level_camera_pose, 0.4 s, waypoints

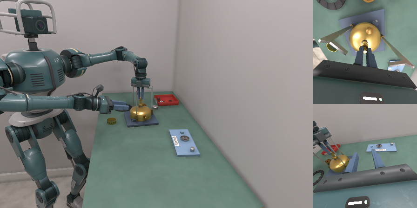R -139 388 897, 91 21 37, 38 0 -93, 40. L -81 439 1156, 0 100 0, 99 0 -16, 10. Base. Camera 590, 1 38 92, 100 -4 0
R465597474591521537538500407040 L480610539500600500599500484010 B500500500

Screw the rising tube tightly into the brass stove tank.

L480610539500600500540500409000
